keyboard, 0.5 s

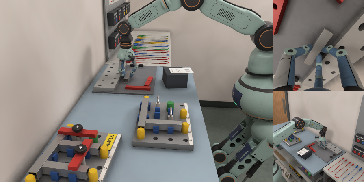R -58 486 1300, -1 100 0, -100 -1 9, 25, tips 0 -27 146, 13 10 145, -15 10 144. Base. Camera 1370, 0 41 91, 100 0 0

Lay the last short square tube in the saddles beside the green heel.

> d4 r28 s10 q2 x16 thumb 0 1 1 index 1 -1 1 middle -2 -1 1
